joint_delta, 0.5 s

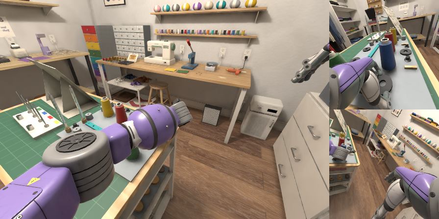R joints 69 84 15 111 89 -104 20, 402 -420 317, 0 0 -100, 100 0 0, 96, tips 15 -12 123, 21 106 124, 4 106 125, -13 107 122. L joints 111 -13 -90 46 38 -98 144, 657 -51 10, 38 -8 -92, -22 -98 -1, 32, tips 16 -15 109, 15 -79 110, 7 -44 66, -10 -41 58. Torso joints 309. Base. Camera 205 -18 431, 83 -16 -54, -19 -98 0

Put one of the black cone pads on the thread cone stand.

R500498501501499498500500t500500500i500500500 L581601534715563370528485t500494500i501506499m500499497r500499498 B500500500
